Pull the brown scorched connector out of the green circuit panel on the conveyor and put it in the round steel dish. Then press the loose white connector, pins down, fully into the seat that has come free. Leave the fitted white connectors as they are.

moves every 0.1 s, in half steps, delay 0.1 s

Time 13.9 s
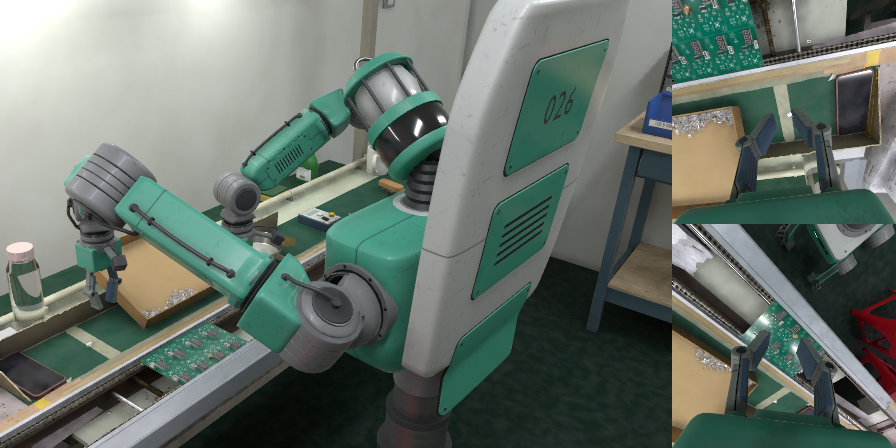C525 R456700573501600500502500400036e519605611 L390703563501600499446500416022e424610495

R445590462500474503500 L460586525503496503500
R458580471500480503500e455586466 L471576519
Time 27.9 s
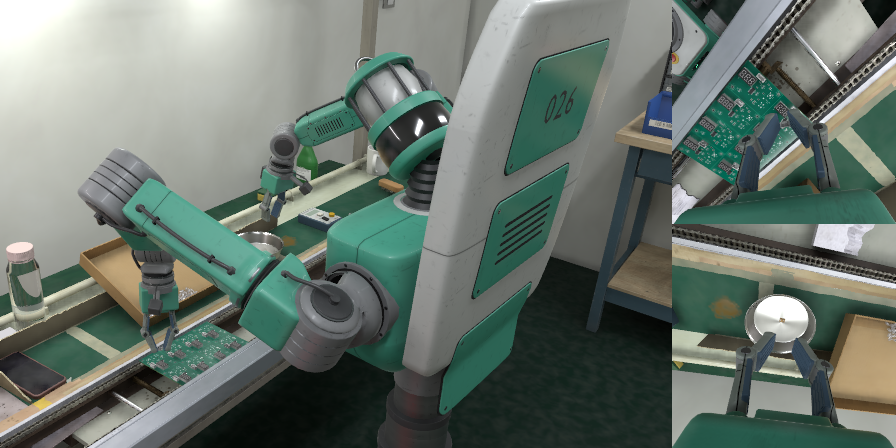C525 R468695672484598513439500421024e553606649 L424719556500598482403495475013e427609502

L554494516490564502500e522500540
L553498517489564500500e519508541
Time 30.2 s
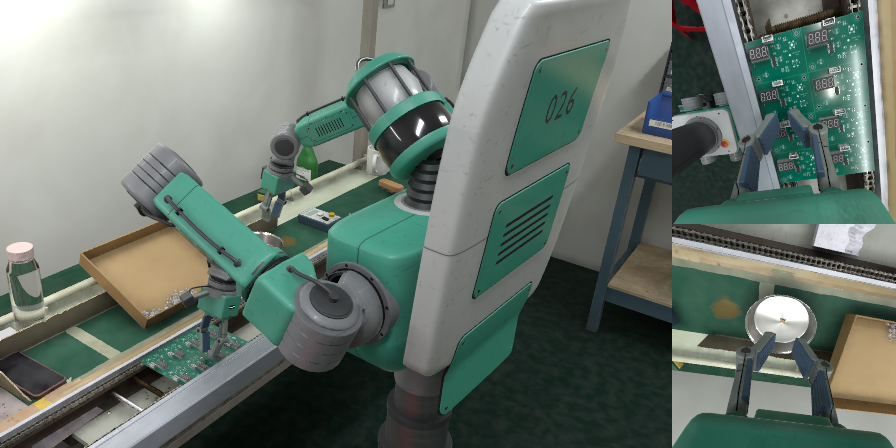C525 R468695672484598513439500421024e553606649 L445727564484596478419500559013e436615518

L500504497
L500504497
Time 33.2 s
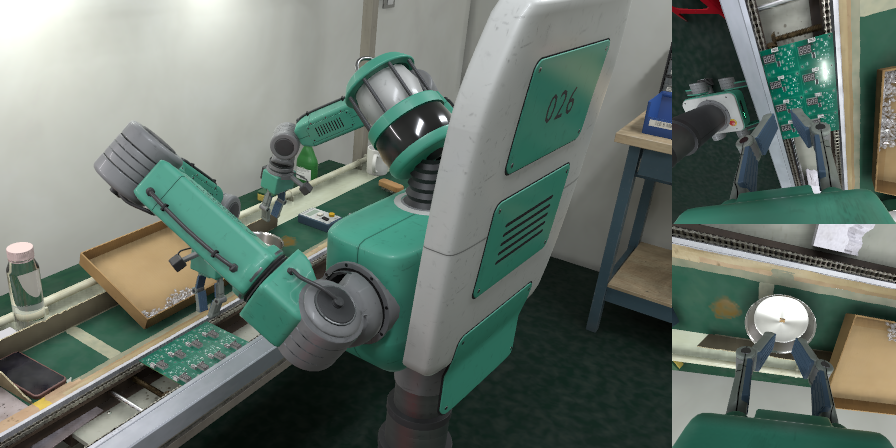C525 R468695672484598513439500421024e553606649 L445701564492599489419500559020e432600502

hold
hold
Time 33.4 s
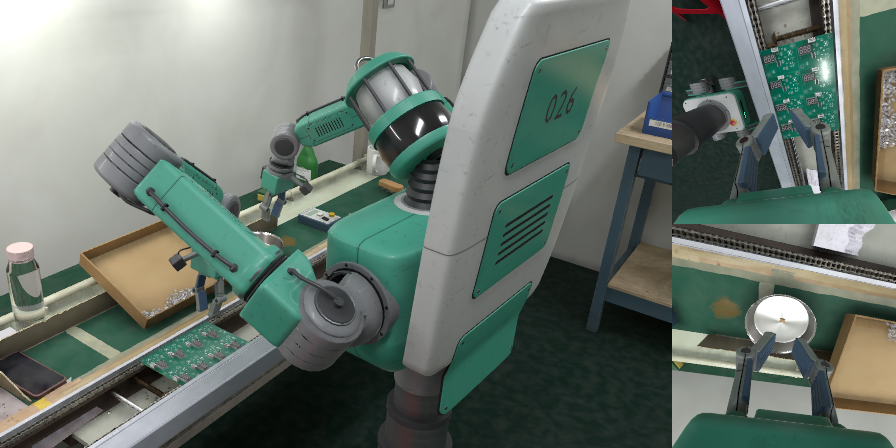C525 R468695672484598513439500421024e553606649 L445701564492599489419500559020e432600502

hold
hold
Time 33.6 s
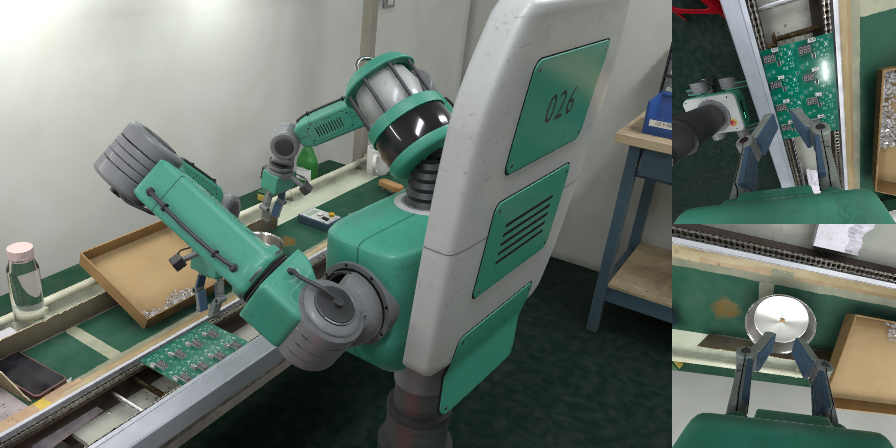C525 R468695672484598513439500421024e553606649 L445701564492599489419500559020e432600502

L500498497
hold
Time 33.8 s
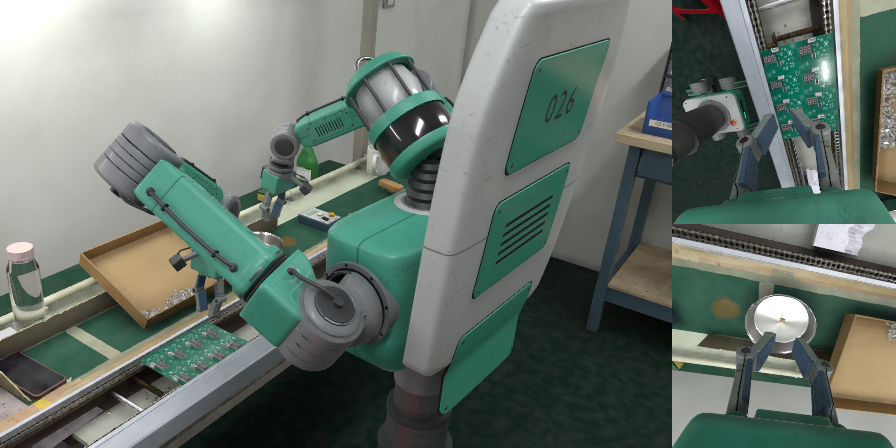C525 R468695672484598513439500421024e553606649 L445701564492599489419500559020e432600502

hold
hold
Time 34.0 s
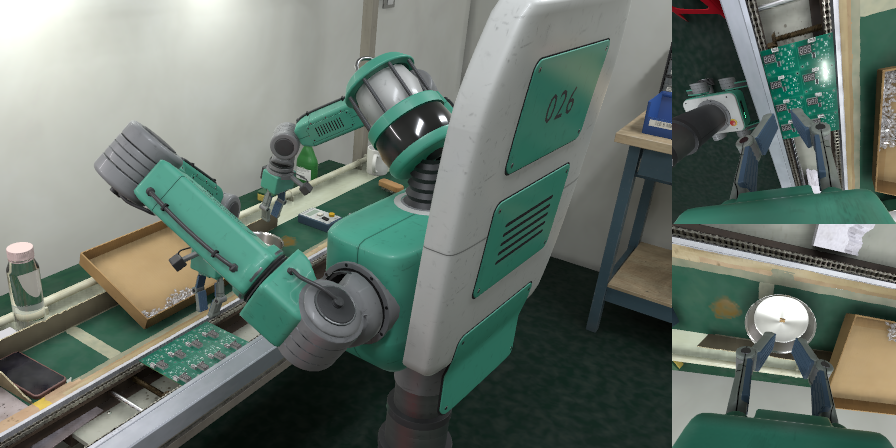C525 R468695672484598513439500421024e553606649 L445701564492599489419500559020e432600502

done
